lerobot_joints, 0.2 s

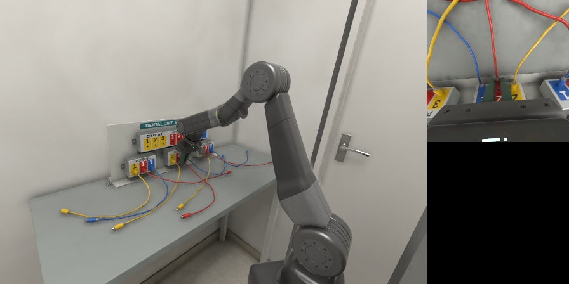R joints -36 38 75 -2 42 5, 612 313 909, 36 22 -91, -54 84 0, 11. Torso joints 345. Base. Camera -253 387 1298, 92 -23 -31, -22 -97 8
{"j1.pos": -36.0, "j2.pos": 37.5, "j3.pos": 75.5, "j4.pos": -2.4, "j5.pos": 42.1, "j6.pos": 5.0, "grip.pos": 10, "t1.pos": 345.3, "forward.pos": 0.0, "left.pos": 0.0, "turn_left.pos": 0.0}

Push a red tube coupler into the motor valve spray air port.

{"j1.pos": -36.0, "j2.pos": 37.6, "j3.pos": 75.3, "j4.pos": -2.4, "j5.pos": 42.1, "j6.pos": 5.1, "grip.pos": 0, "t1.pos": 345.3, "forward.pos": 0.0, "left.pos": 0.0, "turn_left.pos": 0.0}
